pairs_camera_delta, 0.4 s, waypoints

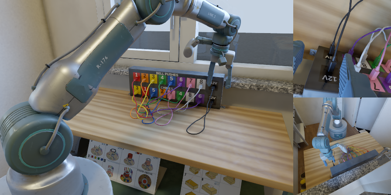R 279 -64 900, -5 83 56, -93 -25 28, 60. Base. Camera 460, -3 -91 -40

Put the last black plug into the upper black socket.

position x=-37 y=-21 z=-95 rotation rx=+0.1 ry=+0.0 rz=+0.0 | base forward=+0 left=+0 turn_left=+0.0
